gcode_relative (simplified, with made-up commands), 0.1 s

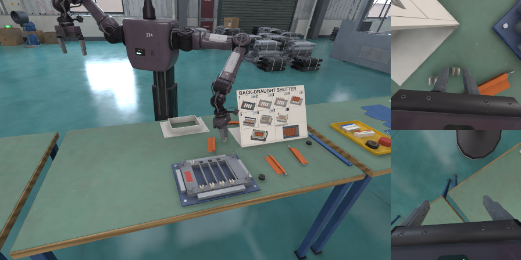R 344 -293 1213, 0 0 -100, 0 100 0, 110. L 315 520 830, 10 28 -96, 94 -34 0, 29. Base. Camera 1237 579 1449, -82 -20 -54, -26 97 3

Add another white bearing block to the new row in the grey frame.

T1 G91 G1 X0.4 Y0.1 Z-0.1
T2 G91 G1 X-0.8 Y0.3 Z-1.2
